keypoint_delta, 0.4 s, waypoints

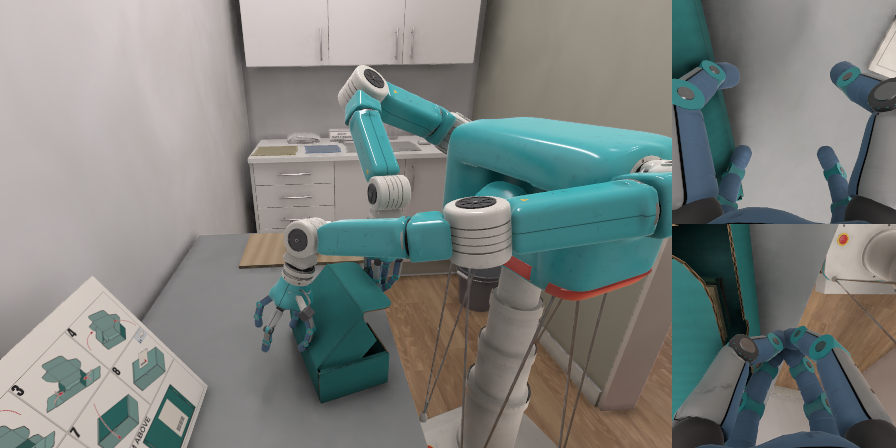R 92 437 668, -4 100 -2, 91 3 -42, 0, tips 0 -5 124, 6 0 124, 0 5 123, -6 0 124. L -118 484 570, -29 95 -11, -38 -22 -90, 88, tips 0 51 123, 50 0 123, 0 -50 124, -51 0 123. Base. Camera 1374, -1 40 92, 100 1 0

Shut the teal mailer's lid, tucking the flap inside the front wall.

R473530492502500500502500501t500526480i464500468m500466469r535500469 L501503501498500494504502507t500500500i510500499m500492499r500500500 B500500500
